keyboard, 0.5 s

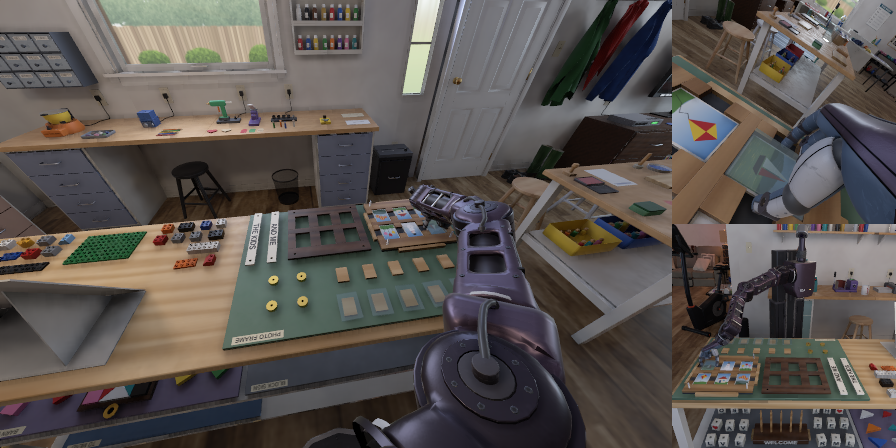R 356 532 607, 5 97 22, 98 -9 15, 36, tips 13 5 105, 13 70 105, 5 36 58, -9 35 51, -18 34 46. Base. Camera 567, 0 66 76, 100 0 0

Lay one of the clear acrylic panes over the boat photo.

> f3 w1 j5 x15
